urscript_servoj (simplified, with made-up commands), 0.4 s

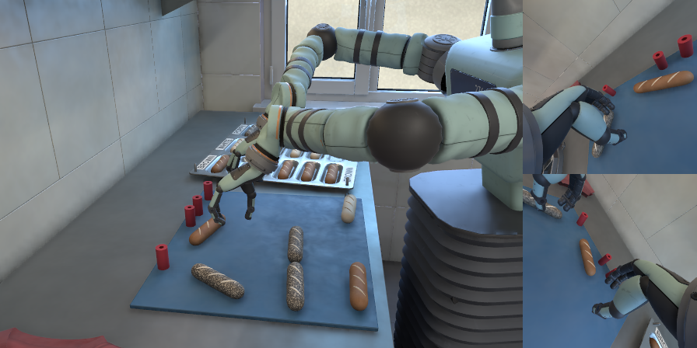R joints 100 54 -93 105 73 -67 98, 579 -98 858, -1 0 -100, 99 16 -1, 40, tips 13 13 105, 18 66 105, 3 66 105. L joints 95 44 -84 93 78 -88 116, 611 87 857, -1 -1 -100, -98 -19 1, 40, tips 12 -14 104, 18 -66 105, 3 -66 105. Torso joints 178. Base. Camera 593 864 1270, -4 -92 -39, -100 5 -1
right: servoj([1.7420, 0.9372, -1.6309, 1.8250, 1.2674, -1.1731, 1.7027])
right: rq_move(128)
right: set_thumb([0.013, 0.013, 0.105])
right: set_index([0.018, 0.066, 0.105])
right: set_middle([0.003, 0.066, 0.105])
left: servoj([1.6521, 0.7653, -1.4616, 1.6254, 1.3634, -1.5392, 2.0168])
left: rq_move(130)
left: set_thumb([0.012, -0.014, 0.104])
left: set_index([0.018, -0.066, 0.105])
left: set_middle([0.003, -0.066, 0.105])
set_torso([0.178])
set_base([0.000, 0.000, 0.0000])

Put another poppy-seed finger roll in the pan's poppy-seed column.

right: servoj([1.7397, 0.9446, -1.6303, 1.8314, 1.2627, -1.1694, 1.7029])
right: rq_move(127)
right: set_thumb([0.013, 0.012, 0.105])
left: servoj([1.6554, 0.7602, -1.4630, 1.6249, 1.3658, -1.5456, 2.0222])
left: set_thumb([0.013, -0.014, 0.104])
left: set_middle([0.003, -0.067, 0.105])
set_base([0.019, 0.051, 0.1505])
